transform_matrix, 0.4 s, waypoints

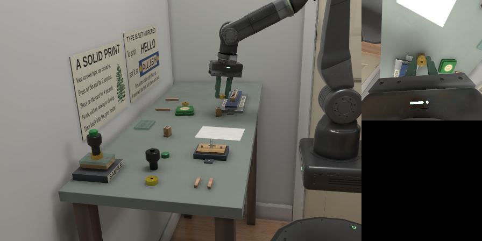R 455 -28 87, 15 2 -99, 91 39 15, 25. Base. Camera 289 1219 441, 24 -91 -33, -97 -23 -6
matrix: -0.389 0.909 0.148 0.455 0.920 0.390 0.024 -0.028 -0.036 0.146 -0.989 0.087; gripper: 0.025
base: 0.000 0.000 0.000

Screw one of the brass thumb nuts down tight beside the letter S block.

matrix: -0.736 0.677 0.020 0.430 0.677 0.736 0.004 -0.098 -0.012 0.016 -1.000 0.073; gripper: 0.021
